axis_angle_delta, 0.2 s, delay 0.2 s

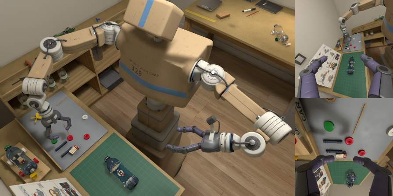R 502 -244 86, 3 34 -94, -99 13 1, 43, tips 0 -30 130, 0 30 130. L 369 293 410, 26 -90 -36, -91 -11 -39, 88, tips 0 52 146, 0 -52 146. Base. Camera 710 410 1087, -50 -34 -79, -56 83 0

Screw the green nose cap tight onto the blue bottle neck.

right position: 2.9 -4.4 -3.1; rotation: -0.29 0.14 -0.95 32.6; gripper: 4.3; thumb: 0.0 0.0 0.0; index: 0.0 0.1 0.0
left position: 0.0 0.0 0.1; gripper: 8.8; thumb: 0.0 0.0 0.0; index: 0.0 0.0 0.0
base: 0.0 0.0 0.0
